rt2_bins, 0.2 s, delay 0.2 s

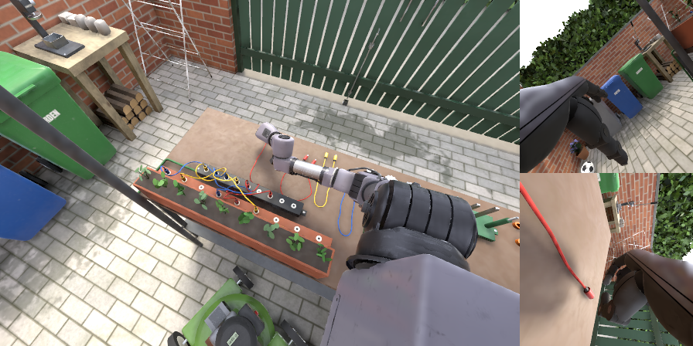R 439 -632 44, 6 -67 -74, 99 -6 14, 5, tips 15 32 108, 22 61 110, 5 44 74, -11 40 66, -27 38 60. L 416 322 138, 55 1 -83, -82 16 -54, 96, tips 15 12 123, 26 -105 124, 5 -106 125, -16 -106 122, -40 -102 103. Base. Head -63 60. Camera 190 -59 782, 23 -44 -87, -89 -45 0

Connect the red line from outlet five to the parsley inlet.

0 128 129 114 128 128 130 252 128 129 128 128 127 128 128 128 128 128 128 128 128 128 127 128 128 128 128 128 128 0 128 128 128 128 128 128 128 128 128 128 128 128 128 128 128 128 128 128 128 128
